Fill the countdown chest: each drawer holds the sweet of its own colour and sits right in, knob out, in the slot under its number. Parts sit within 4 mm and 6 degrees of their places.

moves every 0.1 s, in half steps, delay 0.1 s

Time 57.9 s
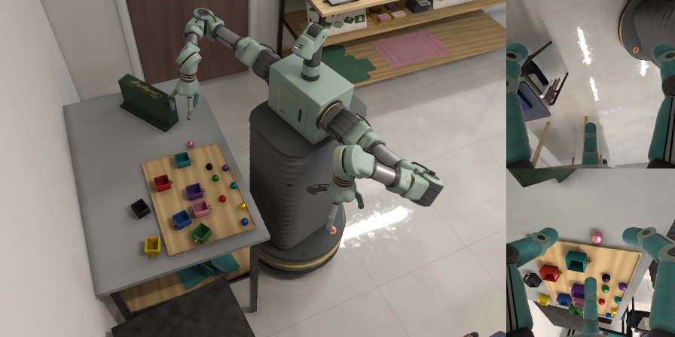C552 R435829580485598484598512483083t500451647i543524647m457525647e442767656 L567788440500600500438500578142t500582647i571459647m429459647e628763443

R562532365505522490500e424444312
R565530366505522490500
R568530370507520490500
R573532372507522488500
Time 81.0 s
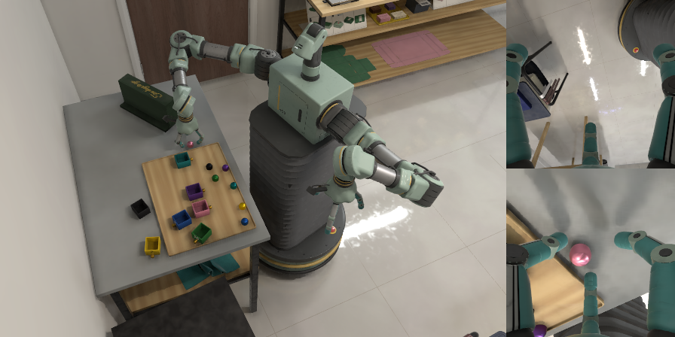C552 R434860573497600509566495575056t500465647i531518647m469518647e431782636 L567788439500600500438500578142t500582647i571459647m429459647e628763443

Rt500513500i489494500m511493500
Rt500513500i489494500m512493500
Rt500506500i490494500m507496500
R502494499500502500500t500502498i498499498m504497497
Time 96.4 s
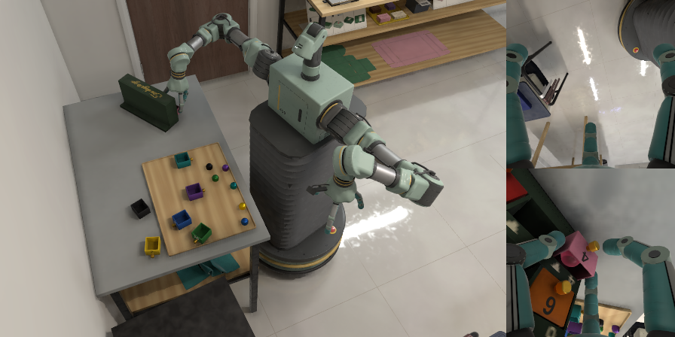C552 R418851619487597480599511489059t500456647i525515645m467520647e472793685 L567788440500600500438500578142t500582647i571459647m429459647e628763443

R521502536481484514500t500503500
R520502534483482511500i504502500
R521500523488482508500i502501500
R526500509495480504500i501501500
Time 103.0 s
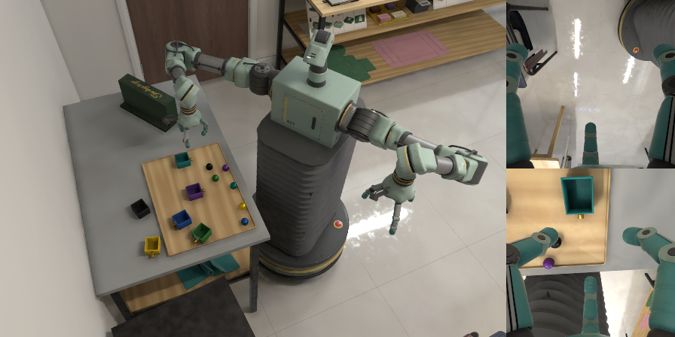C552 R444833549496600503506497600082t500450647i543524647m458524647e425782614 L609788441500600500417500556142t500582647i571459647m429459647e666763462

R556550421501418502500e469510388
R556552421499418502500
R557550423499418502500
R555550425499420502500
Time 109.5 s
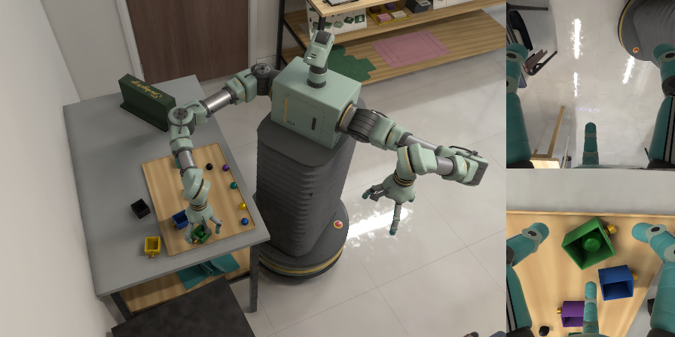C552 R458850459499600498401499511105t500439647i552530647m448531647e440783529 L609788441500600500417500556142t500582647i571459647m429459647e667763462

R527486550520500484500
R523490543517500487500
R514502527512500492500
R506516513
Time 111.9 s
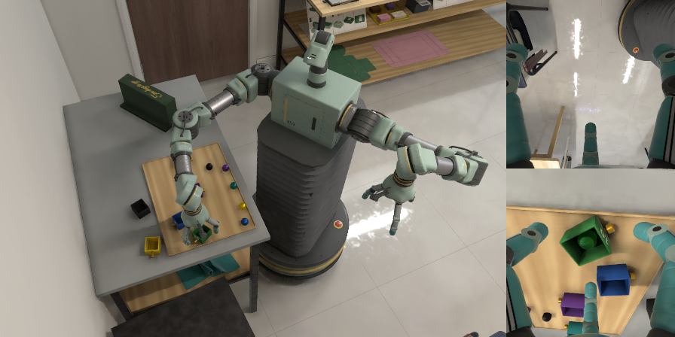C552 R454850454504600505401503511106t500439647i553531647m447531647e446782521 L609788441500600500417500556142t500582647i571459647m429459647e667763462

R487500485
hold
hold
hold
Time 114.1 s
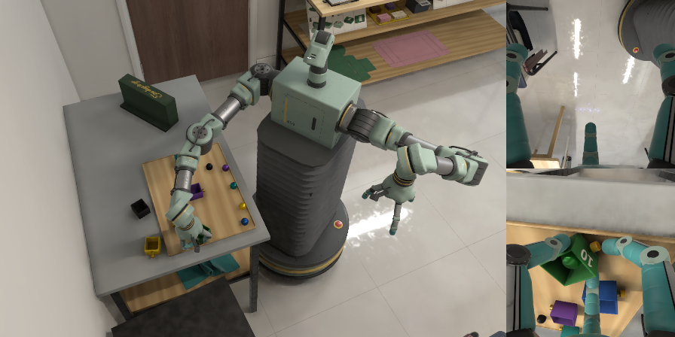C552 R451857451510598514401509511045t500465647i519511644m472520647e457787512 L609788441500600500417500556142t500582647i571459647m429459647e667763462

R491414532500512500500
R480402560500524500500e430444566
R470416596499538498500e402456600
R461442622499548498500m506489497e395478625
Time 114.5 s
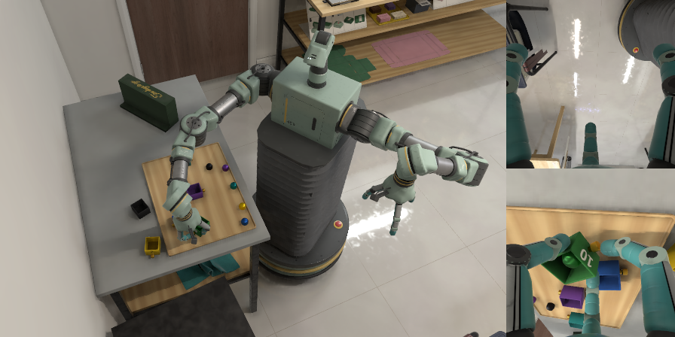C552 R449843457511599513402508520045t500465647i519511644m472519647e444777523 L609788440500600500417499556142t500582647i571459647m429459647e667763462

R457464636501556498500e402498635
R457472638501558498500e416504641
R458476640501558498500
R458478640501558498500
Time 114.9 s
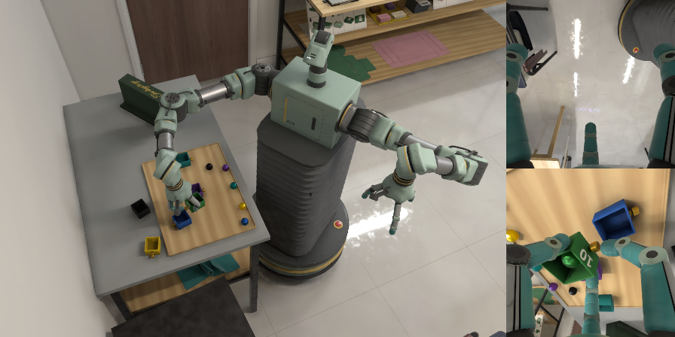C552 R442836480515598508415509552045t500464647i519511644m472519647e427777550 L609788441500600500417500556142t500582647i571459647m429459647e667764462

R458478640501558498500
R456478640501558498500
R456478640503556497500m505489498
R457476638501556498500
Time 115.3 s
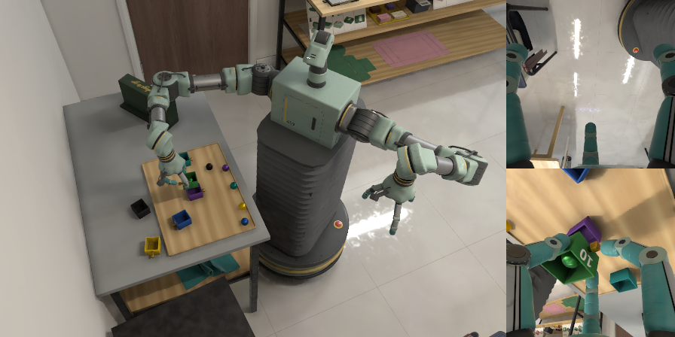C552 R434832505518598502439510579045t500464647i519511644m472519647e421778578 L609788441500600500417500556142t500582647i571459647m429459647e667764462

R459476637501556498500
R459478637501558498500
R457478638501558498500
R457478638501558498500
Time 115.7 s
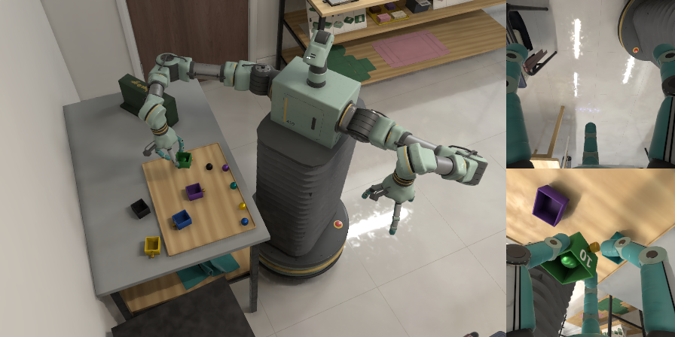C552 R426828530519598495471510595045t500464647i519511644m470518647e423779605 L609788441500600500417500556142t500582647i571459647m429459647e666764462

R459476637502556499500
R459476637502556499500
R459478637500556500500
R459478637499556498500
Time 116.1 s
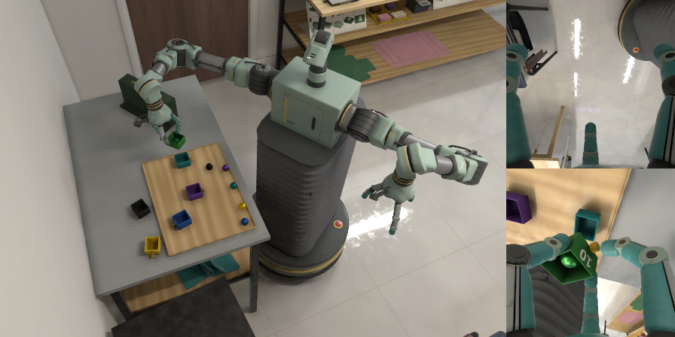C552 R418825554517598489507510599045t500464647i519511644m470518647e432781629 L609788441500600500417500556142t500582647i571459647m429459647e666764462

R459478637499556498500
R461476637499556498500
R461478637502558499500
R461478637502558499500e557510560
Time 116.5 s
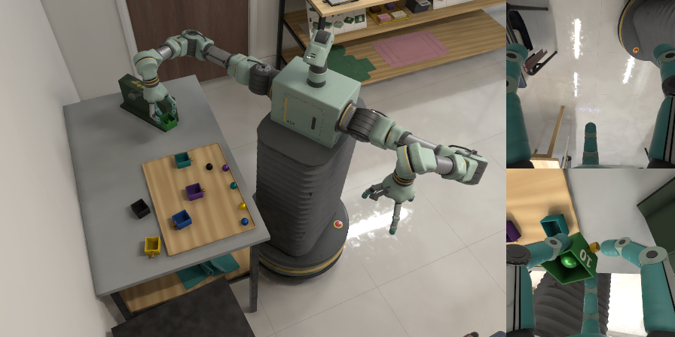C552 R410821579513598482541511590045t500464647i519511644m470518647e443783645 L609788441500600500417500556142t500582647i571459647m429459647e666763462

R459480637500556500500
R459482637500552500500
R458486640500548500500
R458488642500546500500e538492530
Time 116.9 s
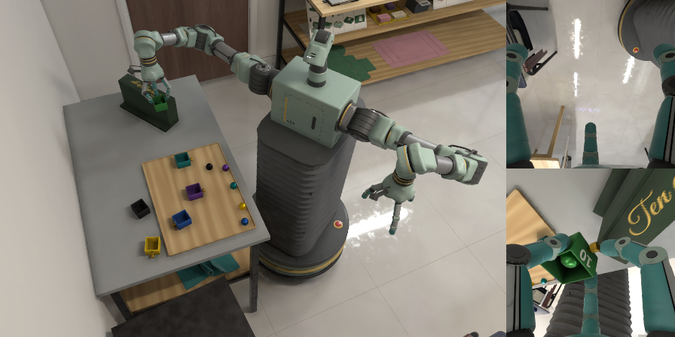C552 R402818604507597479570511571045t500464647i519511644m470518647e453783655 L609788441500600500417500556142t500582647i571459647m429459647e666763462

R458492642500542500500e528494525
R458496642500540500500
R458498642502538499500
R456498642502538501500
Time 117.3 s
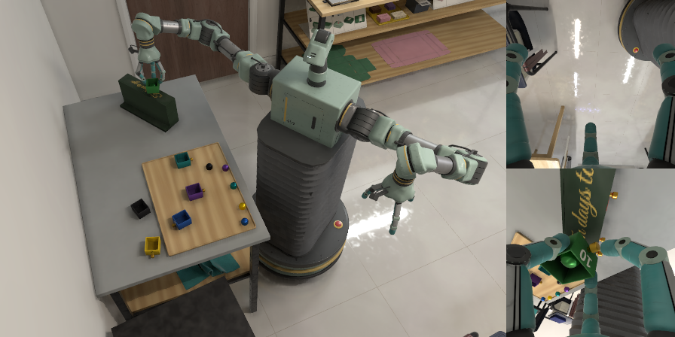C552 R393817629502597477586510550045t500464647i519511644m470518647e457781658 L609788441500600500417500556142t500582647i571459647m429459647e666763462

R458500642501540502500
R459510637501540502500
R465538621501544502500e471504479
R472572596502546501500e475532480 Le500500500
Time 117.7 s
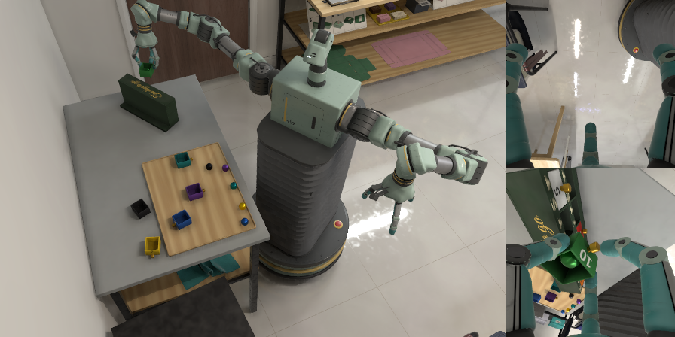C552 R385818655496597477596510527045t500464647i519511644m470518647e454778656 L609788441500600500417500556142t500582647i571459647m429459647e666763462

R483606561502544501500e497558497
R489626528501542502500
R489628497501538502500
R484614475501532502500
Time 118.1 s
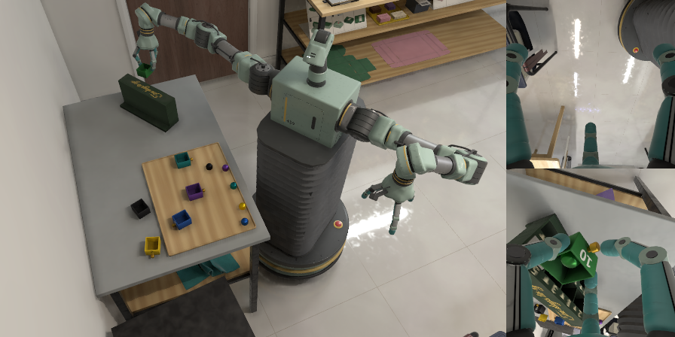C552 R382838665490597479599510499045t500464647i519511644m470518647e455790656 L609788441500600500417500556142t500582647i571459647m429459647e666763462

R476576461501520502500
R476538459
R483508470500504500500
R494498485
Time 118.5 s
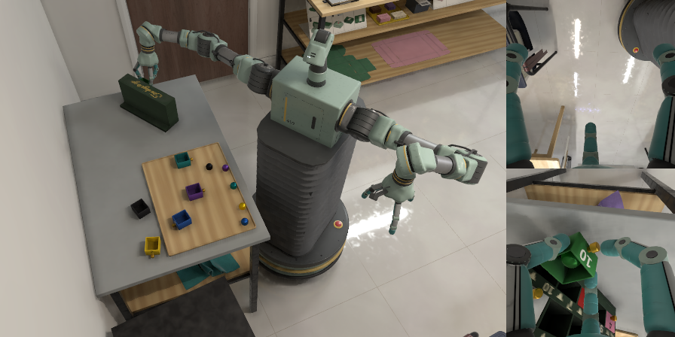C552 R377852659487597481599511487045t500464647i519511644m470518647e453796654 L609788441500600500417500556142t500582647i571459647m429459647e666763462

hold
hold
hold
hold
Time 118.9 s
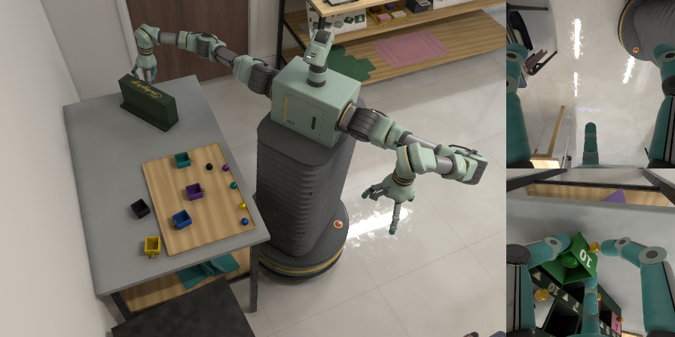C552 R377852658487597481599510487045t500464647i519511644m470518647e453796654 L609788441500600500417500556142t500582647i571459647m429459647e666763462

hold
hold
R504496501
hold
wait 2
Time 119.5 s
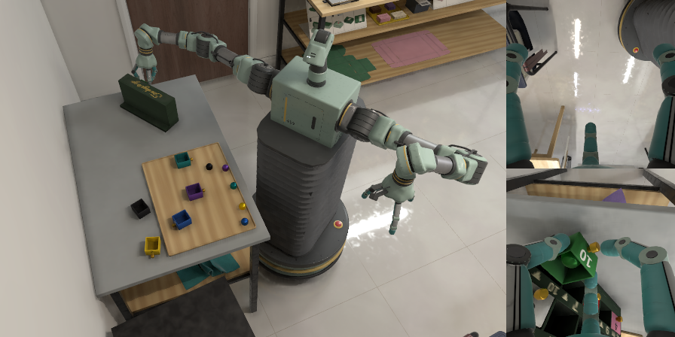C552 R377852658487597481599511487045t500464647i519511644m470518647e453796654 L609788441500600500417500556142t500582647i571459647m429459647e666763462

R501494498502498501500
R499492496506496500500
R498492492506496500500
R495494489504498501500
R492496486
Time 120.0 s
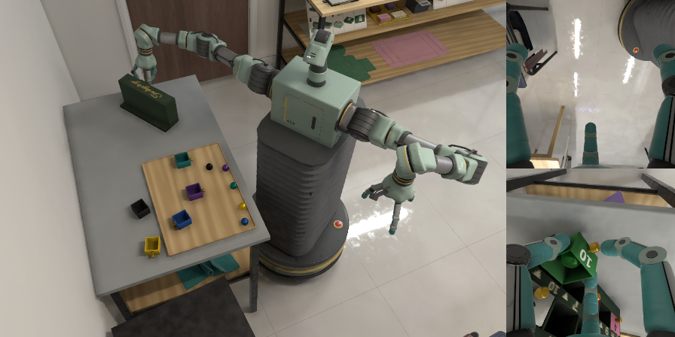C552 R377851657487598484599511489045t500464647i519511644m470518647e453795654 L609788441500600500417500556142t500582647i571459647m429459647e666763462

R489496484
R488496481e486504487
R487496479e488506487
R487496479
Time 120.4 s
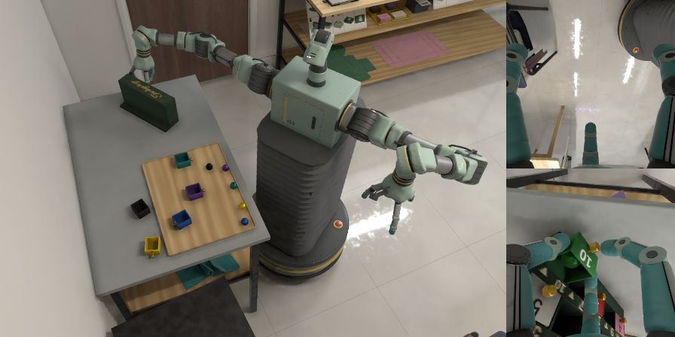C552 R374851654487598484599511489045t500464647i519511644m470518647e451796652 L609788441500600500417500556142t500582647i571459647m429459647e666763462

R491498482
R492496486
R495496489
hold
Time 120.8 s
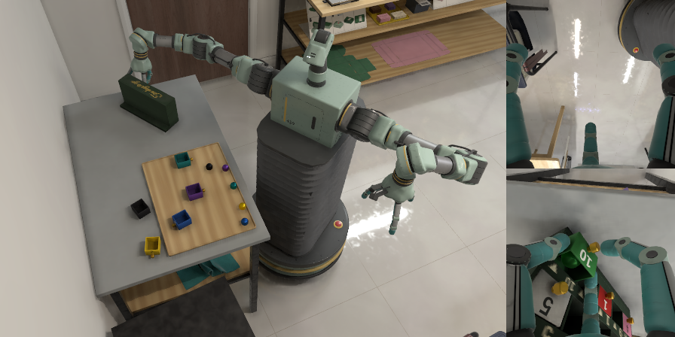C552 R372851650487598484599511489045t500464647i519511644m470518647e449796650 L609788441500600500417500556142t500582647i571459647m429459647e666763462

hold
hold
R502496501t500504499m504495499
Rt500501500m501500500
R503496503t500498500i501501500m499501500
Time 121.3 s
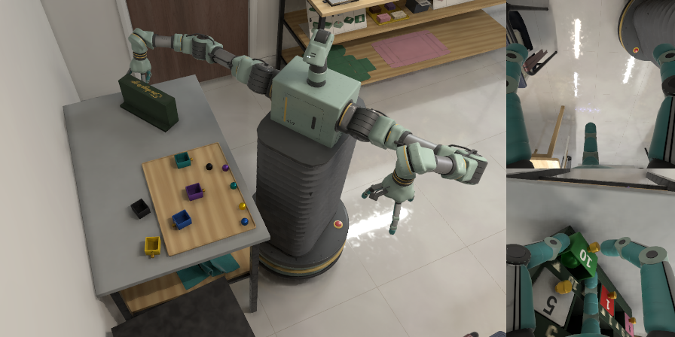C552 R372851650487598484599511489046t500464647i519511644m470518647e449796650 L609788441500600500417500556142t500582647i571459647m429459647e666763462

Rt500497500i503502500m497501500
R506498505496498501500t500496500i504502501m496501500
R507498508493496504500t500493500i512507502m494503500
R512500519488492508500t500496500i513507502m496502499
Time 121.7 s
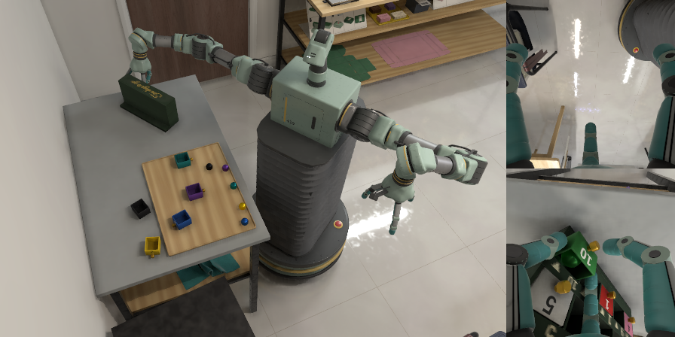C552 R372851651487597482599512490056t500459647i524514645m466520648e450796651 L609788441500600500417500556142t500582647i571459647m429459647e666763462

R517502528483488511500t500499499i512507501
R520504532481486512500t500501500i507504501
R521502529480484510500t500501500
R524500518487482506500i502501501
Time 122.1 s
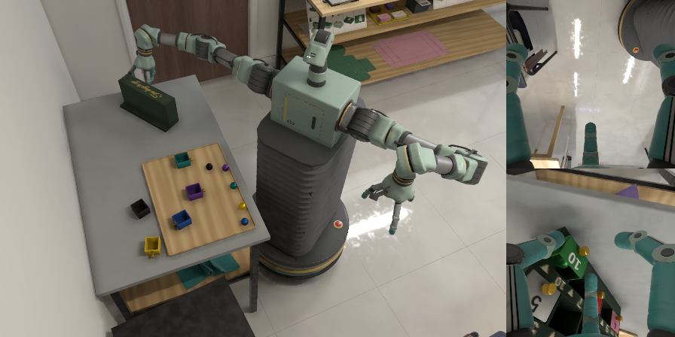C552 R375852655482594470598517496067t500458647i535520646m464521647e453798653 L609788441500600500417500556142t500582647i571459647m429459647e666763462

R528498509493482504500
R530498495498484501500
R527496486500490500500
R515496481
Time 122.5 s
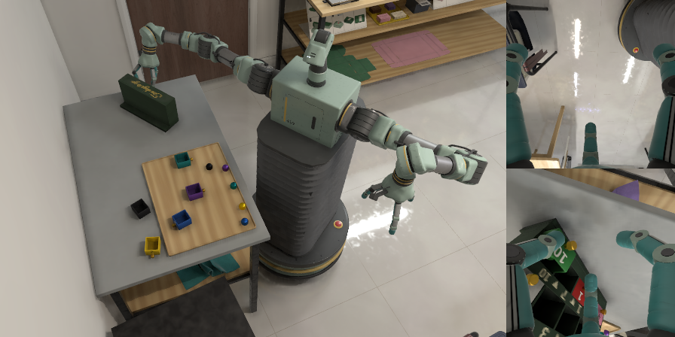C552 R380852655484593466598519505068t500458647i536521647m464521647e456799656 L609788441500600500417500556142t500582647i571459647m429459647e666763462

R503496480500498500500
R491496478
R487496477e486508487
R485498477
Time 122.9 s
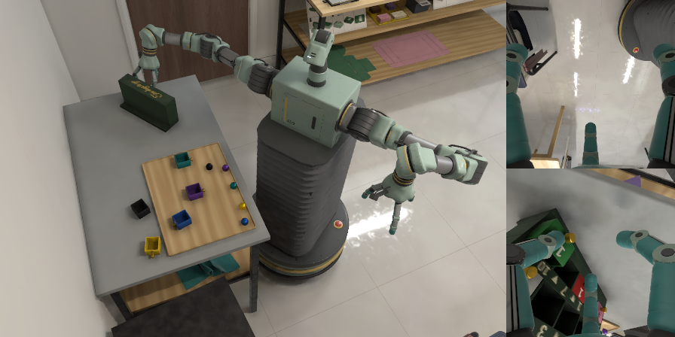C552 R379852651485593466598519506068t500458647i536521647m464521647e456799655 L609788441500600500417500556142t500582647i571459647m429459647e666763462

R489498483
R492498486
R495496491
R498496494
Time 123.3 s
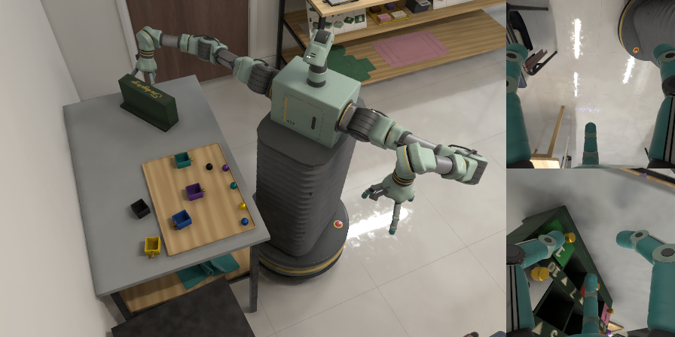C552 R377852648485593466598518506068t500458647i536521647m464521647e454800654 L609788441500600500417500556142t500582647i571459647m429459647e666763462

hold
hold
R514482519t500491500i507504500m493503500
R527462536502500499500t500489500
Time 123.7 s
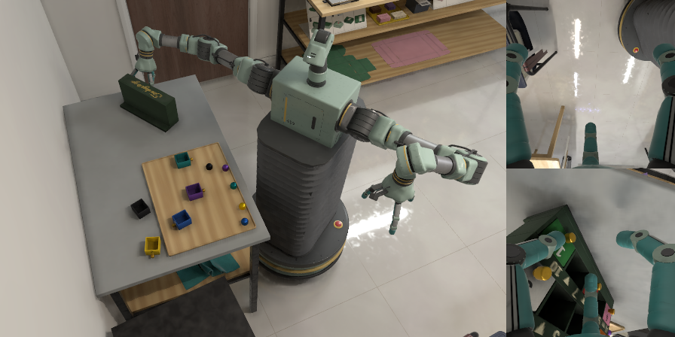C552 R377851649485593466598519506071t500457647i537521647m463522647e455800654 L609788441500600500417500556142t500582647i571459647m429459647e666763462

R528422540t500493500m495503500
R522388527504498499500t500499500
R516362504506498498500e496430509
R516360483507498496500
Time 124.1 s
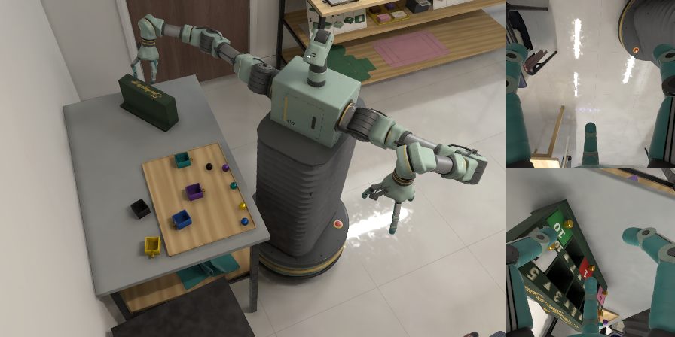C552 R381834654485594468598518507083t500450647i543525647m458525647e457790658 L609788441500600500417500556142t500582647i571459647m429459647e666763462

R532382453507498496500
R551414427509498495500
R571450402509498495500
R581476386509498495500e536518523
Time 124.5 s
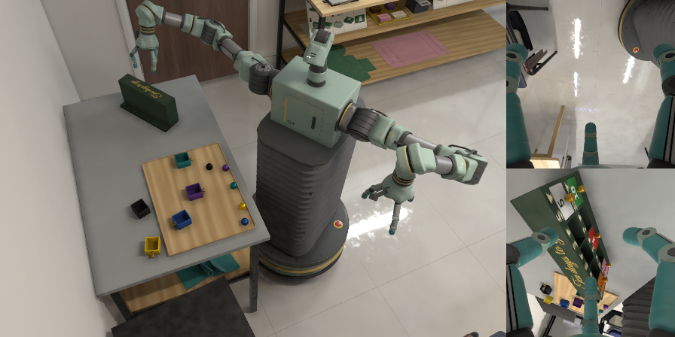C552 R389817643488596473598515509083t500450647i543525647m458525647e462784661 L609788441500600500417500556142t500582647i571459647m429459647e666763462

R585492379509496495500e525532514
R587498377509496495500e510526505
R587498377508496493500e497520497
R587502377508498493500e487518491
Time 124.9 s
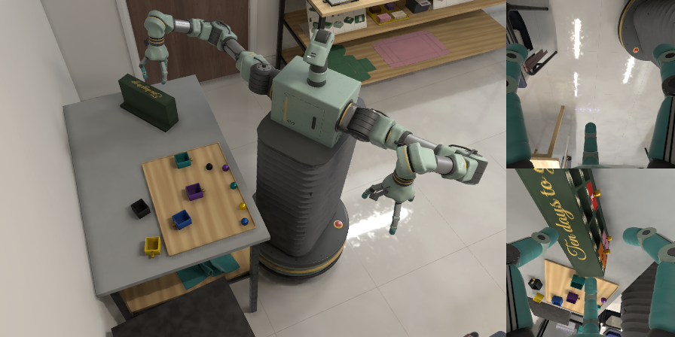C552 R404817621491597480599512512083t500450647i543525647m458525647e465789663 L609788441500600500417500556142t500582647i571459647m429459647e666764462

R587504377508498493500e469514478
R585512377510498493500e456514469
R580522374510496493500
R573532374513496494500
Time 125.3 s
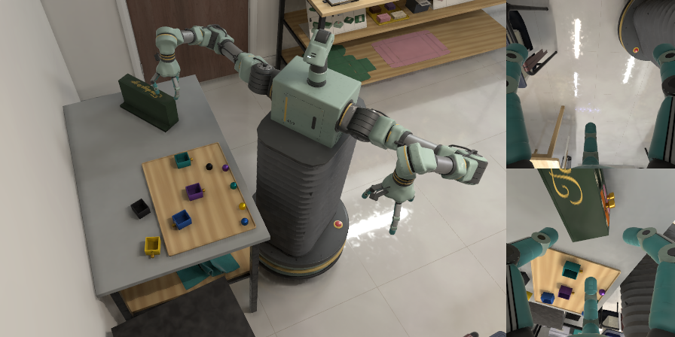C552 R419819599494599487599508514083t500450647i543525647m458525647e458791659 L609788441500600500417500556142t500582647i571459647m429459647e666763462

R569538373513496494500
R565540373513496494500
R565540373511496495500
R567540374511496495500
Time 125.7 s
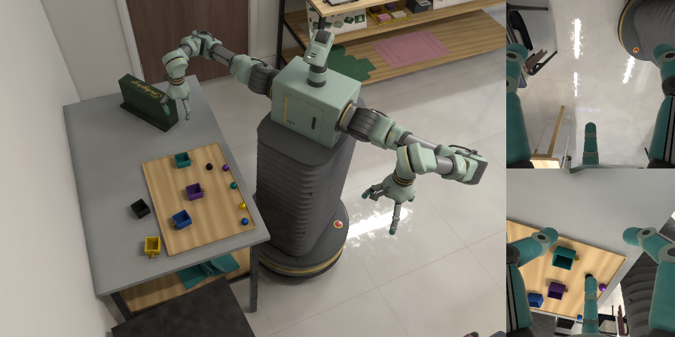C552 R431826576497600495599503517083t500450647i543525647m458525647e443788645 L609788441500600500417500556142t500582647i571459647m429459647e666763462

R574538376511498495500
R580538381510498493500
R588540389510498493500e426448349
R595546399509496495500e439456341
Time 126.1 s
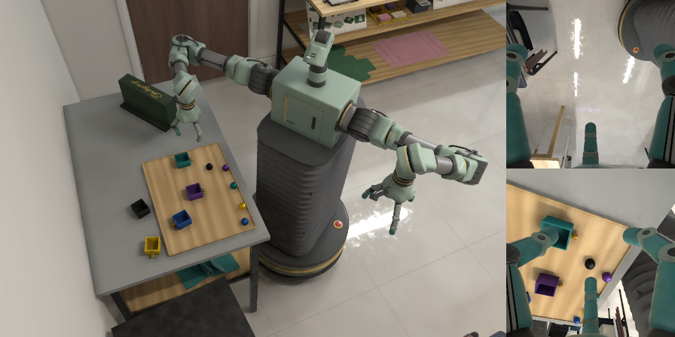C552 R445834555501600503598499518083t500450647i543525647m458525647e428778621 L609788441500600500417500556142t500582647i571459647m429459647e666763462

R588564418507498496500
R576580438505498496500
R548584463
R524574483
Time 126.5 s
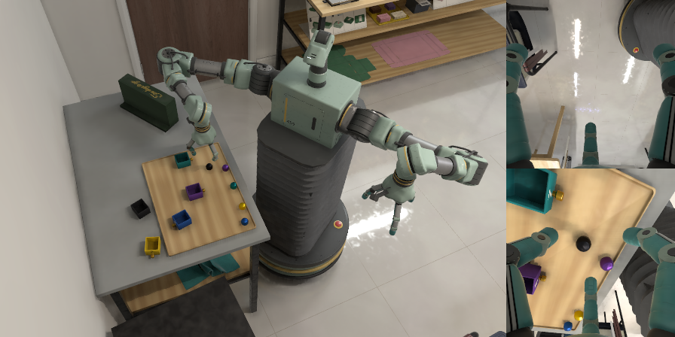C552 R458847542502600509598496520083t500450647i543525647m458525647e421777597 L609788441500600500417500556142t500582647i571459647m429459647e666763462

R507548496499500498500
R501522502
hold
hold
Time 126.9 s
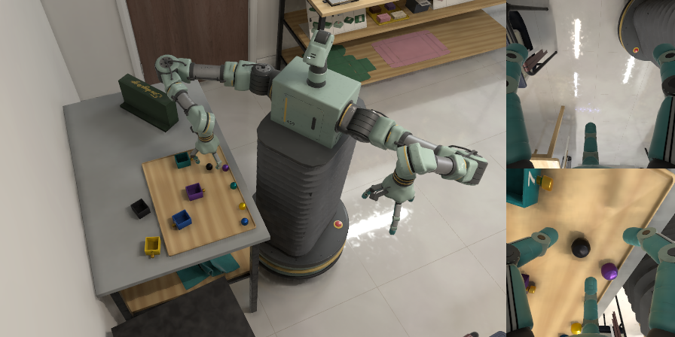C552 R459853542503600509598496520083t500450647i543525647m458525647e421781595 L609788441500600500417500556142t500582647i571459647m429459647e666763462

hold
hold
hold
R499498502
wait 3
R501514502t500508500i493496500m507496500
R501528504t500512500i490494500m510494500
